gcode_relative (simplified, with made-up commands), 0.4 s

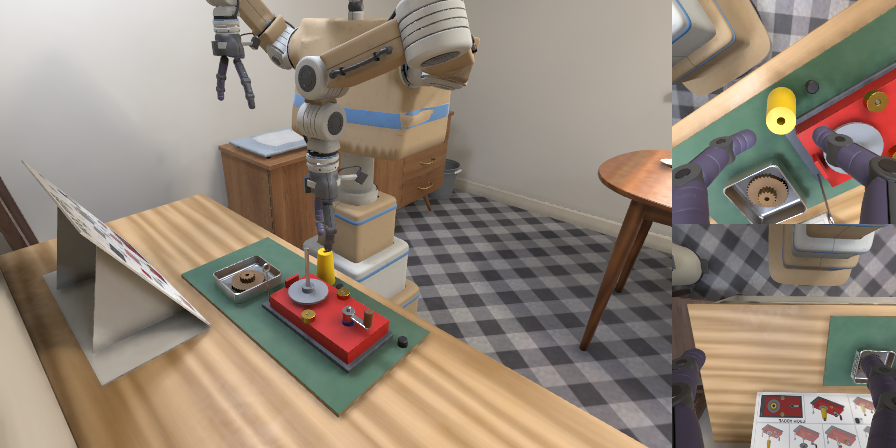R 288 -153 338, 0 0 -100, 0 100 0, 126, tips 0 -74 146, 0 74 147. L 338 233 122, 0 1 -100, 47 88 0, 46, tips 0 32 146, 0 -31 146. Base. Camera 801 765 522, -60 -65 -47, -73 68 0

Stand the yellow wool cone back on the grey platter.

T2 G91 G1 X-0.6 Y-0.2 Z-2.0 A0.0 B0.0 C0.0 S47.0
